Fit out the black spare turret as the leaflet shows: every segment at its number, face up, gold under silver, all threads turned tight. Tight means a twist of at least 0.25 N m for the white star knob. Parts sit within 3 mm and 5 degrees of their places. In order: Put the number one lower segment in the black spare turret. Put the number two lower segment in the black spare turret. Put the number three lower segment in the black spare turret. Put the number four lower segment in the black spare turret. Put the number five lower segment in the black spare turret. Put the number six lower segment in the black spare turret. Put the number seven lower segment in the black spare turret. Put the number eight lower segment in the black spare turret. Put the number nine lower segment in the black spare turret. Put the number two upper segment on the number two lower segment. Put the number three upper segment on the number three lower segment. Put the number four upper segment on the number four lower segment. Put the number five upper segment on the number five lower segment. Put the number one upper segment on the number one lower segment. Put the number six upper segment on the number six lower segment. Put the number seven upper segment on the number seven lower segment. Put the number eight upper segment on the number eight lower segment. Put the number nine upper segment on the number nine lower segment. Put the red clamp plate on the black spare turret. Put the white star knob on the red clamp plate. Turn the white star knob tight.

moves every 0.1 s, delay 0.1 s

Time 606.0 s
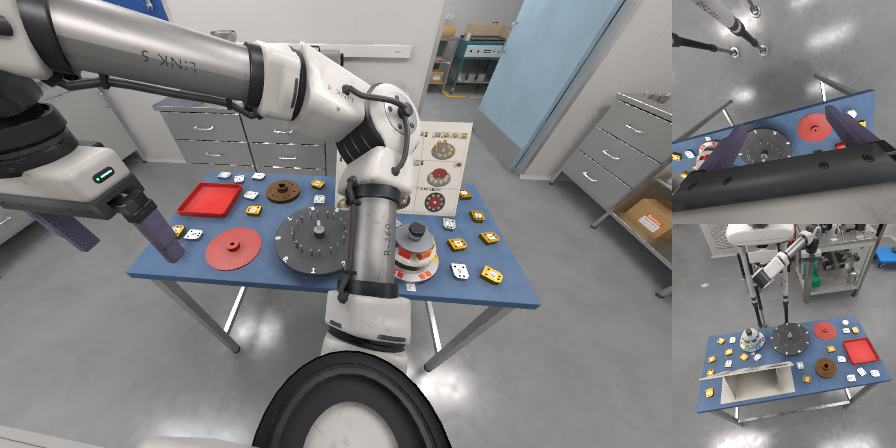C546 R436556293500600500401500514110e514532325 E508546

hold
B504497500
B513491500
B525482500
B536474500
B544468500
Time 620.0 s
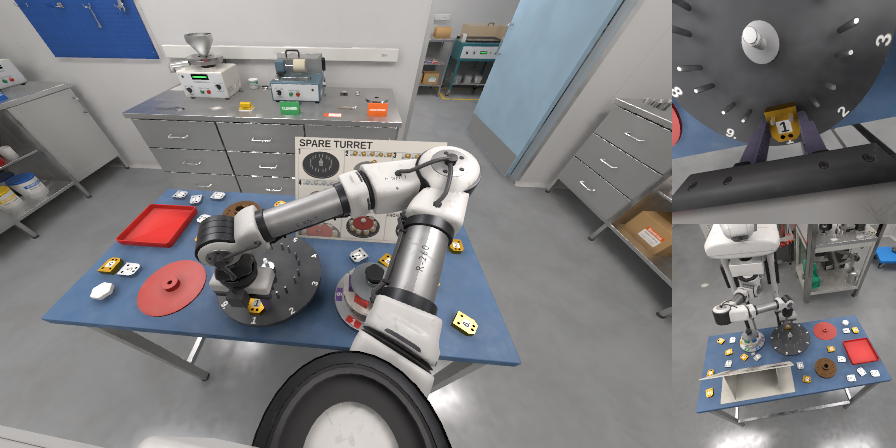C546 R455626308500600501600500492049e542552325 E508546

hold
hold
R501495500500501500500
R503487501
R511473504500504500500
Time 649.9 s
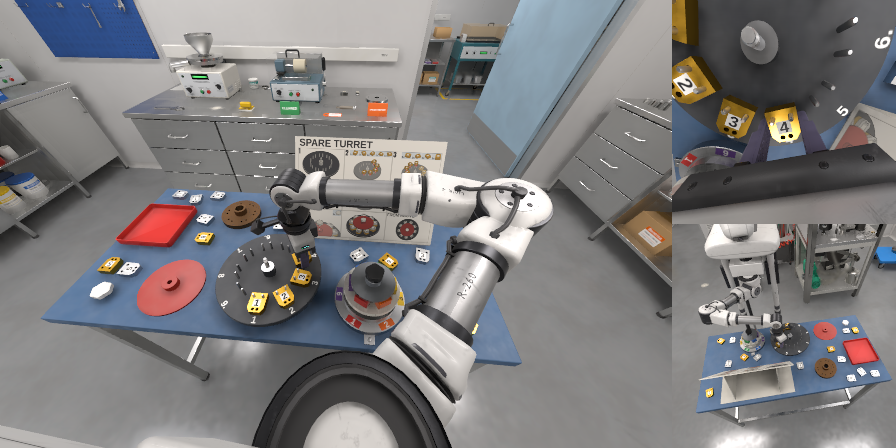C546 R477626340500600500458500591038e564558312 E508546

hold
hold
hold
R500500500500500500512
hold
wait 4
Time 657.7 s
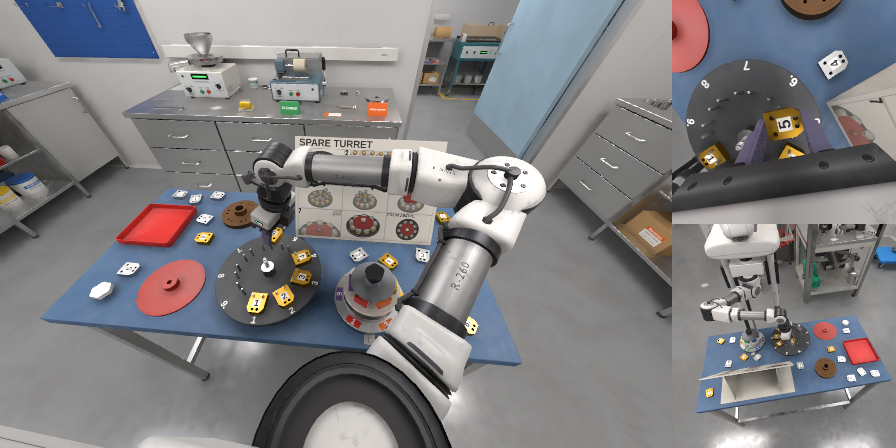C546 R461613350478597510541500591046e559551313 E508546

R509506501500501499500
hold
R500499500
hold
hold
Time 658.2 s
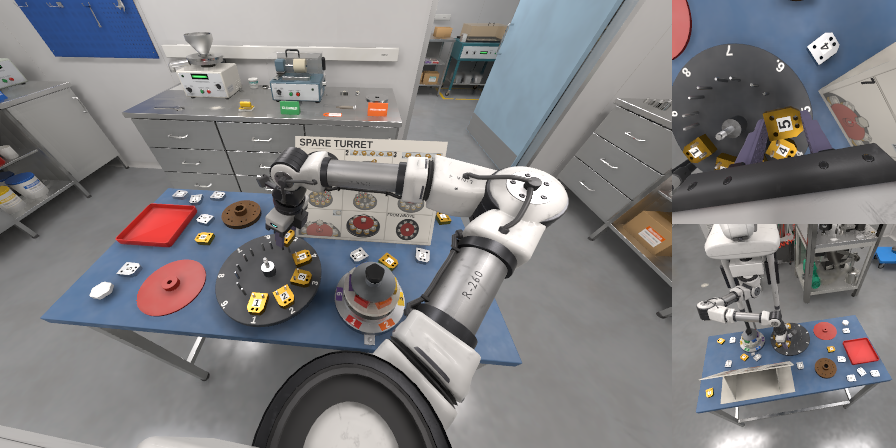C546 R466615350479597510542500591046e563552311 E508546

hold
R500501500
R500503501
R499504502500499501500
R499505502
R500505501
R500505501
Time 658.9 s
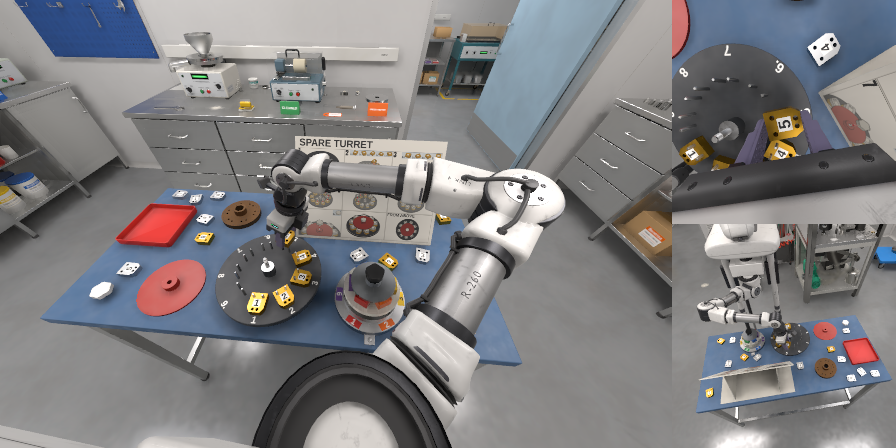C546 R466617351478597510541500591046e563554311 E508546

R500505500
R500505500
R500505500
R500506500
R500506500
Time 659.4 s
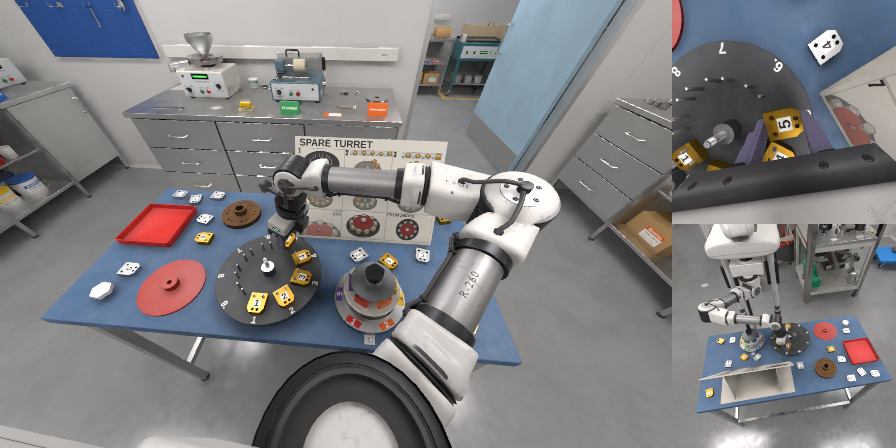C546 R466620351478597510541500591046e563555312 E508546

R500505500
R500504500
R500505500
R500505500
R500505500
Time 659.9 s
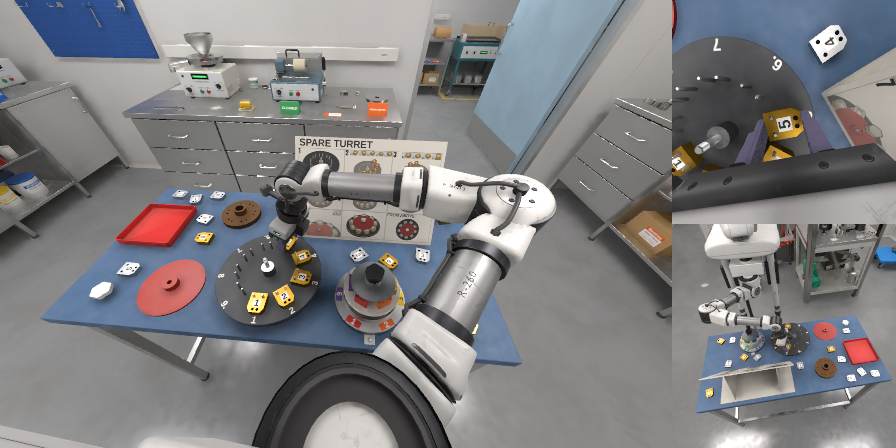C546 R466623351478597510541500591046e563557312 E508546

R500505500
R500506500
R500504500
hold
R500500500
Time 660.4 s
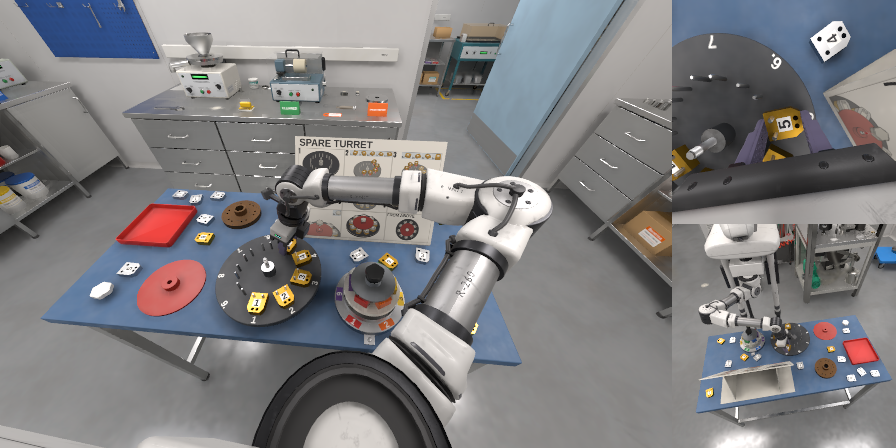C546 R466625351478597510541500591046e563557313 E508546

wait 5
R500500500500500500512
hold
hold
hold
hold
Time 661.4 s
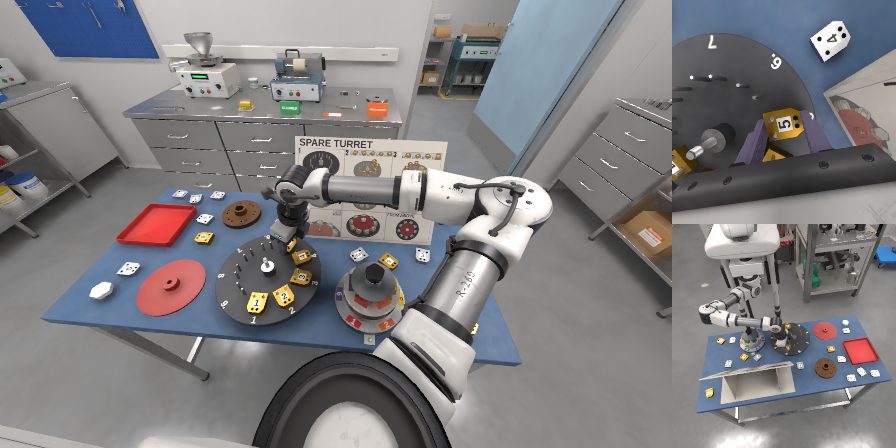C546 R466625351478597510541500591049e563557312 E508546

hold
R501496500
R503488500500501500500
R511476500500504499500
R522464500499509499500
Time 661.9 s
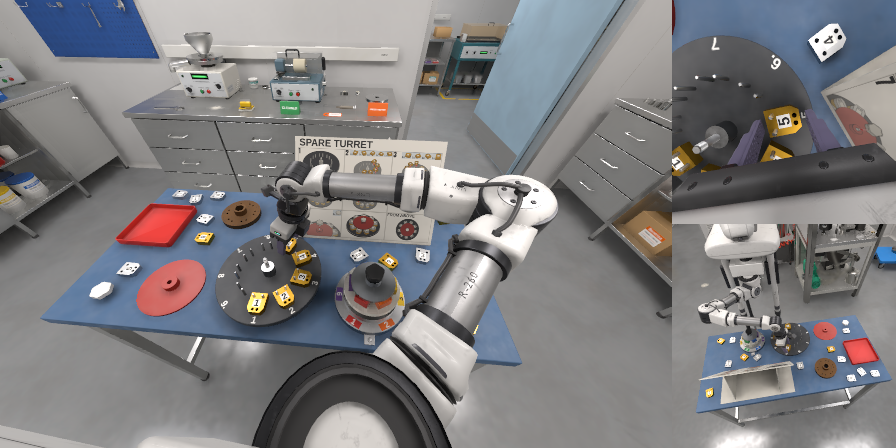C546 R468620351479597511544500590058e564555310 E508546

R537463500499516498500
R553473499498522497500
R563485495497526497500
R568494491497529498500e530499451
R569499487497530497500e530510451
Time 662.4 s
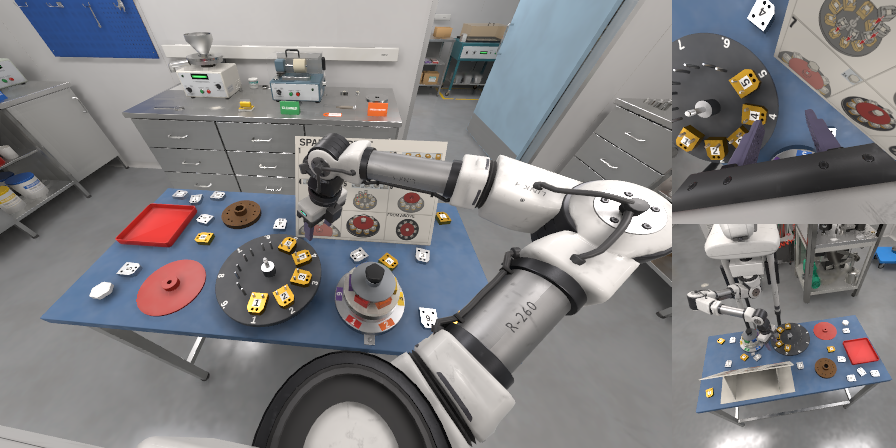C546 R496608350487598514576500565058e578547289 E508546

R569501484496530497500e526508449
R568501480496530498500
R566501475496530498500
R564501470496530499500
R562500467495530499500
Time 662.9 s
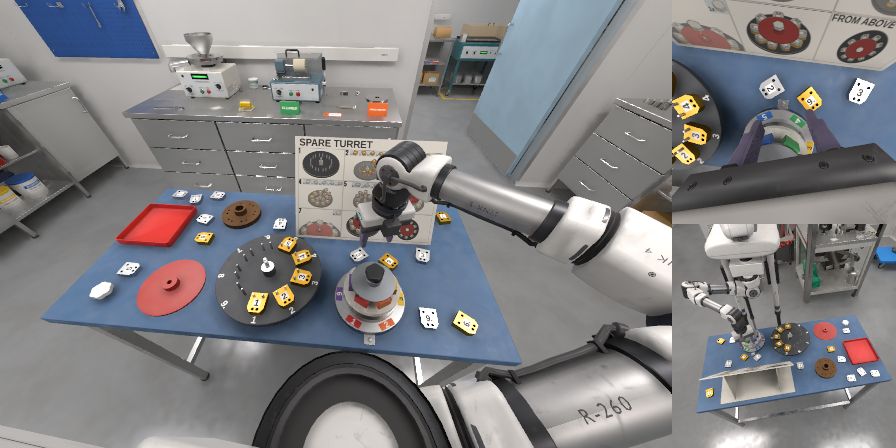C546 R531608338498599512599501515058e588548259 E508546

R560502463495530499500
R557507459496530500500
R554516456496529500500
R552526453495529501500
R546534455496528501500
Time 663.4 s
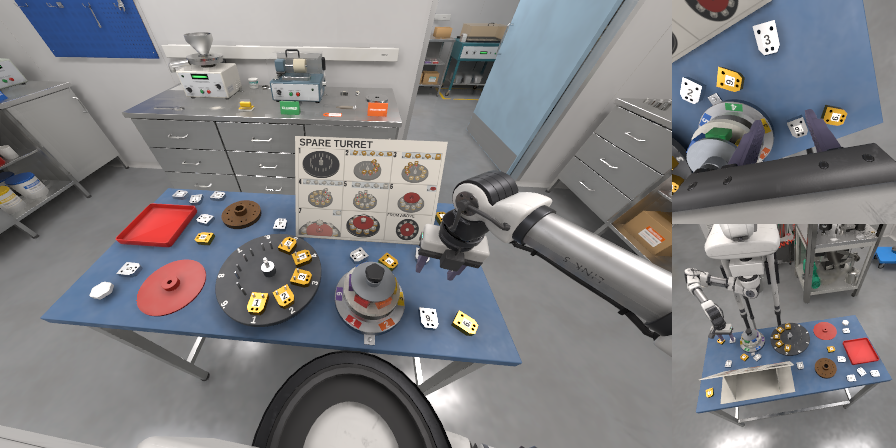C546 R562614316501600504592500462058e586549226 E508546

R538538459497525501500
R528533467498518501500
R518523478498512501500
R509512489499506500500
R503504496
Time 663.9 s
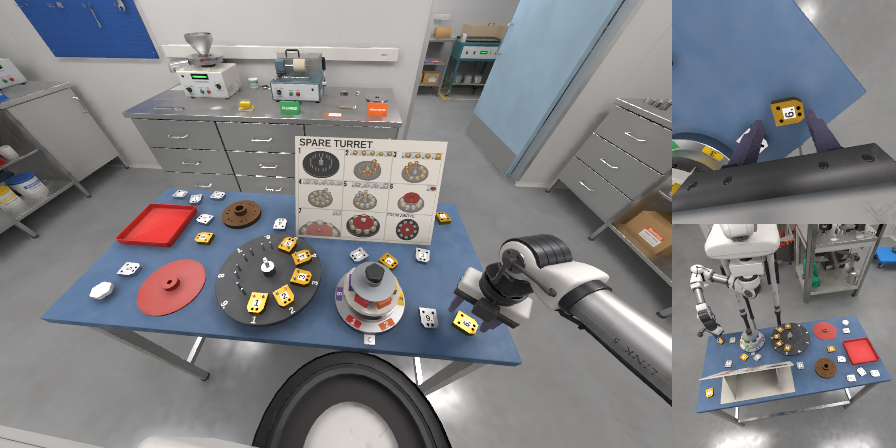C546 R575629301500600500576500436058e583555211 E508546

R501501499
hold
R500500500
R500502500500501500500
R502508501
R502513502
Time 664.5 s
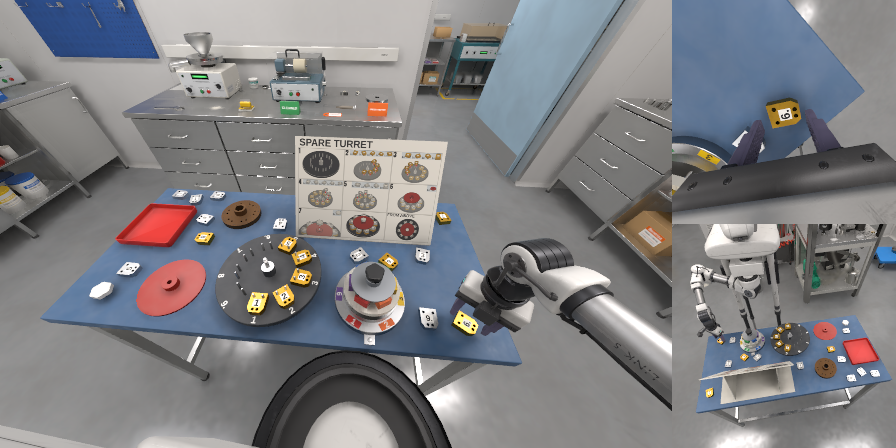C546 R576630301500600500576500435058e583555211 E508546

R501515501
R500512500
R500508500
R500504500500500500478
hold
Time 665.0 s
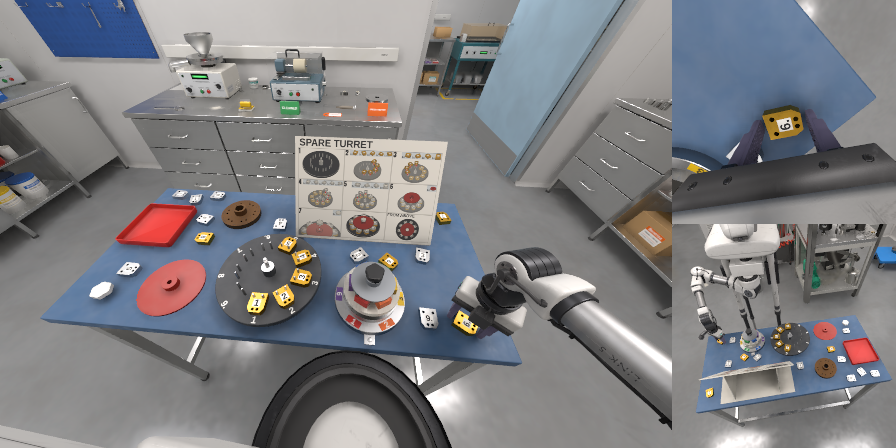C546 R576636301500600500576500435058e584558212 E508546

hold
hold
hold
hold
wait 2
R500496500
